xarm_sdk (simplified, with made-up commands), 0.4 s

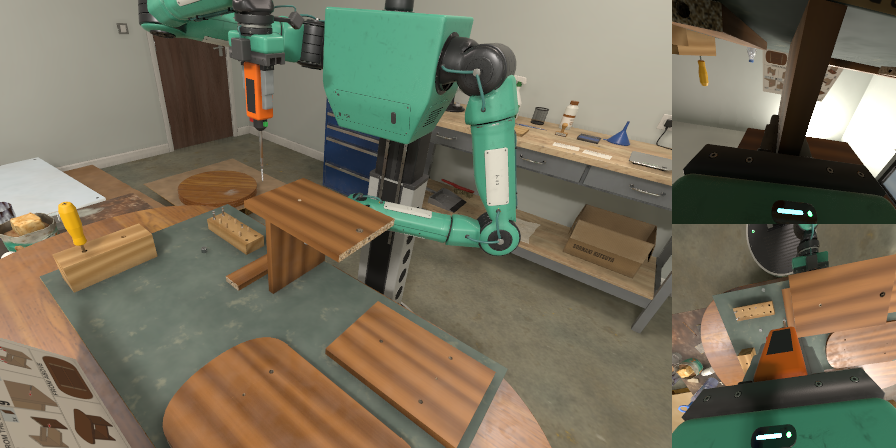R 457 -82 601, -2 -1 -100, 8 100 -1, 42. L 430 26 298, 100 -8 3, 8 100 0, 16. Base. Camera 970 473 772, -71 -47 -53, -59 81 6
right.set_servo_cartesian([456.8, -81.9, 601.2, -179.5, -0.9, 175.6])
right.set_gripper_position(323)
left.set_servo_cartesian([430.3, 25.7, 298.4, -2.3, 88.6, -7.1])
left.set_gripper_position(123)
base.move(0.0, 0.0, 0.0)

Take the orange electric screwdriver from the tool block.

right.set_servo_cartesian([456.3, 1.3, 623.6, -179.5, -0.9, 175.6])
right.set_gripper_position(245)
left.set_servo_cartesian([430.4, 26.4, 298.4, 17.8, 88.7, 13.0])
left.set_gripper_position(0)
base.move(0.0, -0.1, 0.0)
